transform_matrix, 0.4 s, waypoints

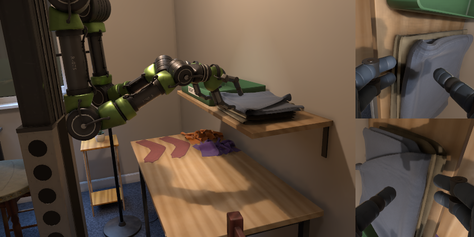R 587 -128 438, 68 10 -73, -66 -36 -66, 46, tips 0 -32 146, 12 31 147, -12 31 147. L 556 70 437, 67 10 -73, 73 10 68, 46, tips 0 32 146, 12 -31 147, -12 -31 147. Base. Camera 264 -1144 670, 11 96 -27, 99 -13 -6
right matrix: 0.325 -0.661 0.676 0.587 -0.929 -0.357 0.098 -0.128 0.177 -0.660 -0.730 0.438; gripper: 0.046; thumb: 0.000 -0.032 0.146; index: 0.012 0.031 0.147; middle: -0.012 0.031 0.147
left matrix: -0.143 0.727 0.672 0.556 0.990 0.104 0.098 0.070 0.001 0.679 -0.734 0.437; gripper: 0.046; thumb: 0.000 0.032 0.146; index: 0.012 -0.031 0.147; middle: -0.012 -0.031 0.147
base: 0.000 0.000 0.000

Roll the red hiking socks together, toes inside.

right matrix: 0.356 -0.777 0.519 0.531 -0.925 -0.372 0.078 -0.136 0.133 -0.508 -0.851 0.468; gripper: 0.045
left matrix: -0.143 0.845 0.516 0.500 0.990 0.122 0.075 0.062 0.001 0.521 -0.853 0.468; gripper: 0.045; middle: -0.012 -0.030 0.147
